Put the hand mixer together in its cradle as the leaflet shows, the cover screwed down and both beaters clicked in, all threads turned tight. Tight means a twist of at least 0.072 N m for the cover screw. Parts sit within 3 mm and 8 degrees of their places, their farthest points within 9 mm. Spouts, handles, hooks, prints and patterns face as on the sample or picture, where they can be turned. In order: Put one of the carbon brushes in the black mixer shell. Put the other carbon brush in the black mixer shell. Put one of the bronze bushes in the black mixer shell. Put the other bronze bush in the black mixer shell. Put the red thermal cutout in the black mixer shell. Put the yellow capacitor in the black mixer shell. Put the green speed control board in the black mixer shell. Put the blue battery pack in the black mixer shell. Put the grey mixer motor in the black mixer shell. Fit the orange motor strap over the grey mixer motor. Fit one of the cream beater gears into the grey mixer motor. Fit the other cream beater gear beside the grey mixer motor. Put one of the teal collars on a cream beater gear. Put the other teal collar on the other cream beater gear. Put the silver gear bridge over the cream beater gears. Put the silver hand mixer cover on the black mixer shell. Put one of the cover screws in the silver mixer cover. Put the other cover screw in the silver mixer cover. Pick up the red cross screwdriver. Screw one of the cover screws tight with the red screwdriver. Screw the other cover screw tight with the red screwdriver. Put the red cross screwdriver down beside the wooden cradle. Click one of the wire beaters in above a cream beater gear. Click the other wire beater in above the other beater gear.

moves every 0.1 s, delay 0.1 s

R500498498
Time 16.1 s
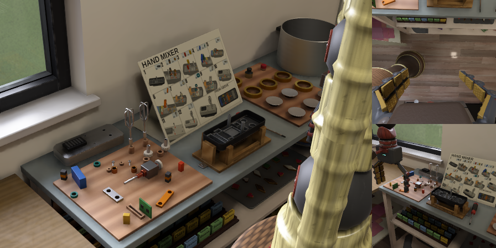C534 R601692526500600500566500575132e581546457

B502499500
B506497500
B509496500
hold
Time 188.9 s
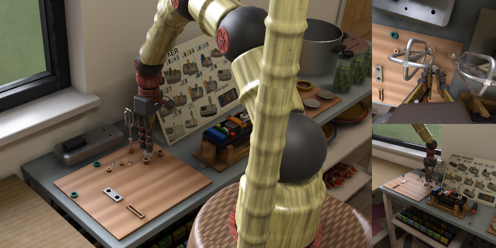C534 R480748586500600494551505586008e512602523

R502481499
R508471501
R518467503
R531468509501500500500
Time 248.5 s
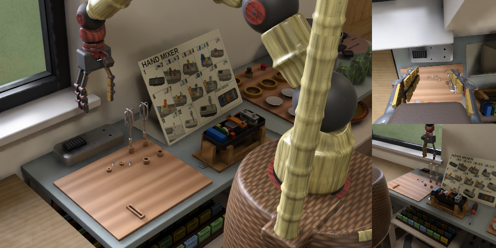C534 R435715592501600500575499566085e503591535

R469516494
R480519497
R489522498
R494523499
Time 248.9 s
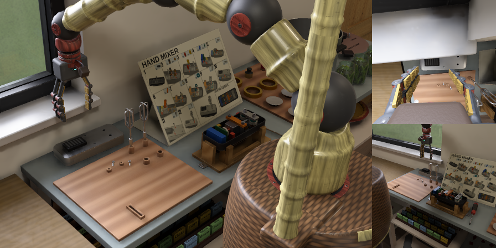C534 R422723590501600500575499566086e496603535

R497524500
R500524500
R501525499
R502524500
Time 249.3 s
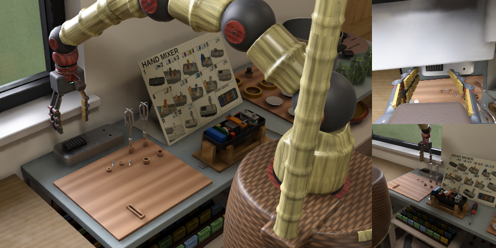C534 R420735589500600500575499566086e493611536

R502521500
R502515500
R502507499
hold
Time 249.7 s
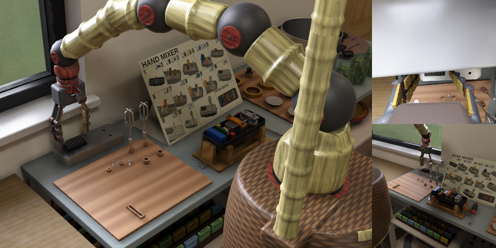C534 R420744589500600500575500566086e493616537

hold
hold
hold
R502498501
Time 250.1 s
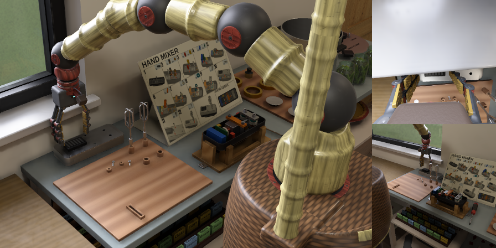C534 R420744589500600501575500566085e493616536

R503498501
R503499501
hold
R502498500
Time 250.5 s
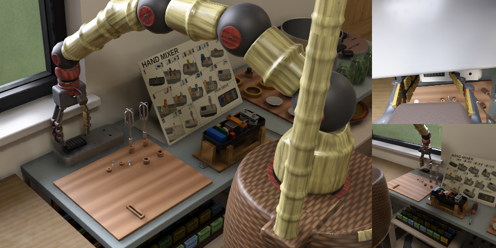C534 R421744590500600501575500566086e493616537

hold
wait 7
R502502499500501500500
R503506498499501500500
R503509498
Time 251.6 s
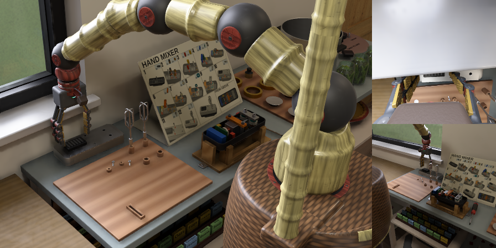C534 R421746589500600500575500566085e493618537

R502509500
R501508500
R502506500
R502503499
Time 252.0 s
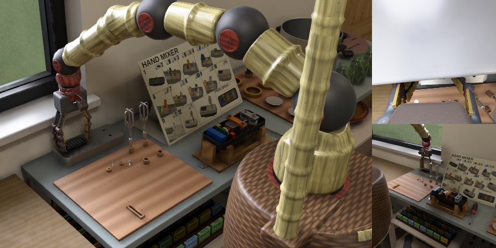C534 R421750589500600500575500566086e492621537

hold
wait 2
R502498500500500500475
hold
hold
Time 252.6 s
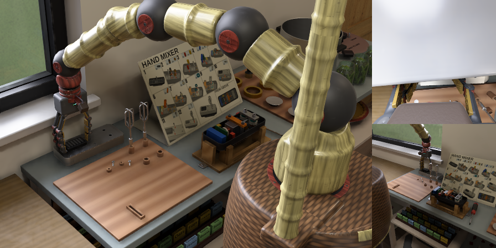C534 R421750589500600500575500566085e492621537

hold
hold
hold
hold
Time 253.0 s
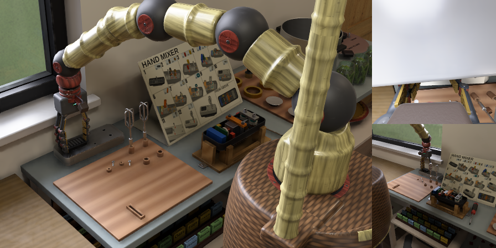C534 R421750589500600500575500566069e492621537

hold
hold
hold
hold
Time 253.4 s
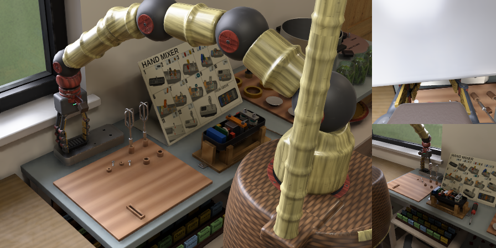C534 R421750589500600500575500566069e492621537

hold
R501490500
R502480499
R507469494501499501500
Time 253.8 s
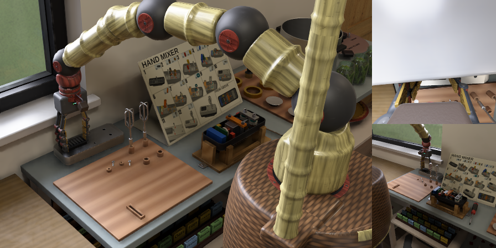C534 R421747589500600500575500566069e493618537

R514464487500497500500
R516459484500496500500
R514455485500497500500
R509450491500498499500
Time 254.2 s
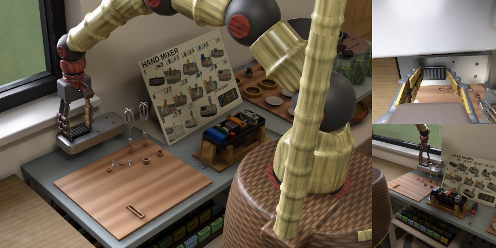C534 R427731583498600501573501569069e498599533

R504446497
R503444500
R507445500
R520450498
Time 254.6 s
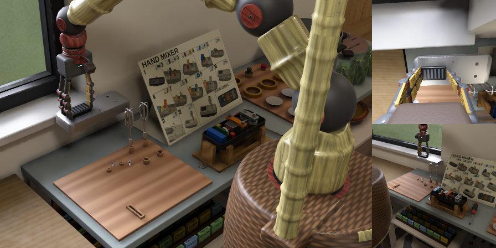C534 R428711583499600501572500570069e501588530

R535460495
R548476493
R555490493
R556498493
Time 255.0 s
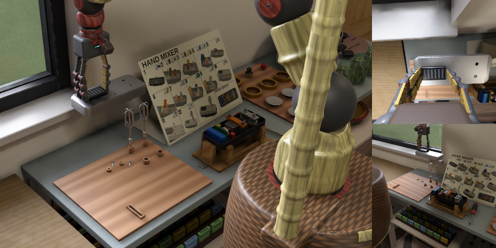C534 R447698580499600501572500570069e516568525

R555500494
R556500496
R557500498
R557500501
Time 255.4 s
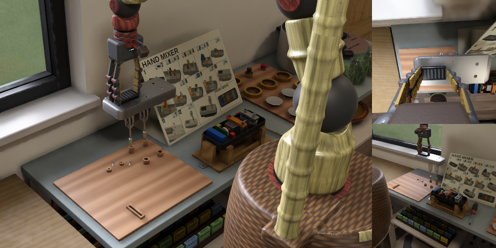C534 R470698579499600501572500570069e529560523

R557500504
R556501508
R555501511
R554501514
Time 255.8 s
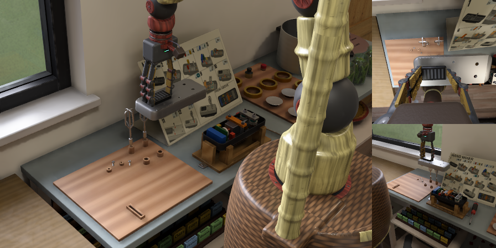C534 R494699582499600500572501570069e540555523

R553502517
R552502520
R551502521
R549503520
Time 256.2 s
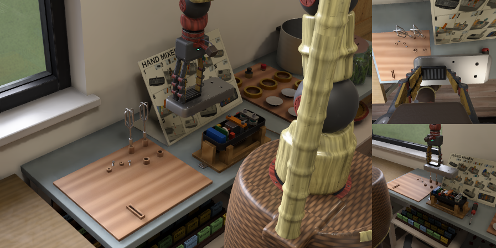C534 R516701591499600500572501570069e550554528

R545505519
R535510514
R524514509
R514516505
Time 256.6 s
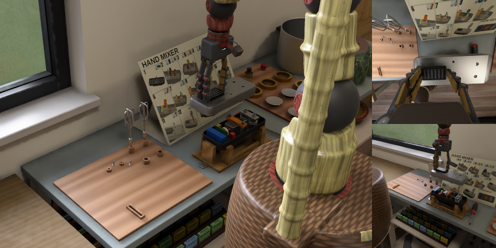C534 R532706598499600500572501569069e556557533

R508516504
R505517501
R503517500
R502516499
